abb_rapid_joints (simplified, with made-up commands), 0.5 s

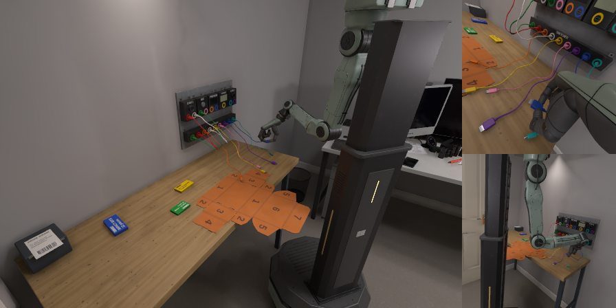R joints -3 4 98 38 -92 -48, 473 169 94, -23 12 -97, 47 88 -1, 4, tips 24 40 128, 24 73 130, 8 54 75, -13 52 67. Torso joints 784. Base. Camera -739 787 689, 85 -26 -45, -30 -96 0
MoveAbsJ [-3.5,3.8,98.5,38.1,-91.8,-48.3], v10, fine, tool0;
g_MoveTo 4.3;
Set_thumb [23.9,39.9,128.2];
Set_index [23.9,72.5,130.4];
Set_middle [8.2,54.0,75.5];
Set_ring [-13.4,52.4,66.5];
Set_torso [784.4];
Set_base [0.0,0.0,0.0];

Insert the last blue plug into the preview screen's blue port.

MoveAbsJ [-15.4,-3.0,116.3,22.2,-79.5,-5.1], v200, fine, tool0;
g_MoveTo 0.0;
Set_thumb [26.2,67.5,111.1];
Set_index [30.2,45.9,111.7];
Set_middle [8.0,53.3,75.5];
Set_ring [-13.3,52.5,66.6];
